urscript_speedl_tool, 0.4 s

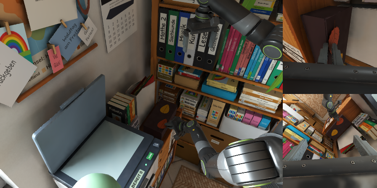R 233 440 775, 0 100 0, -96 0 -28, 110. L 146 1008 812, -60 58 56, -43 -82 39, 9. Camera 1105, -1 67 74, 100 2 0

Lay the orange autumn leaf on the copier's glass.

speedl(in_tool([0.001, 0.000, 0.000, 0.00, 0.00, 0.00]), a=5) # right
rq_move(0) # right
speedl(in_tool([0.000, 0.001, 0.000, 0.00, 0.00, 0.00]), a=5) # left
rq_move(255) # left
